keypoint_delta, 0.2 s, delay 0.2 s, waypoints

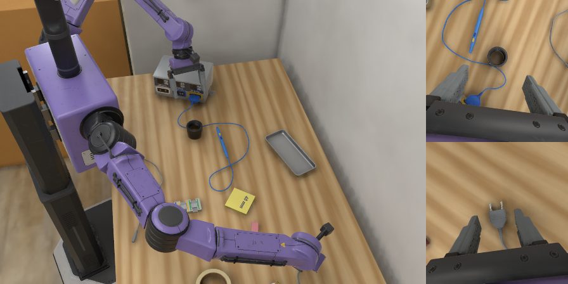R 285 1140 546, 27 89 36, 79 1 -61, 58. L -72 1011 1105, 15 91 -40, -94 0 -35, 94. Base. Camera 1180, 1 76 65, 100 -1 0

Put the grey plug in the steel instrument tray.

R505523507507498499499497504 L500500500 B500500500
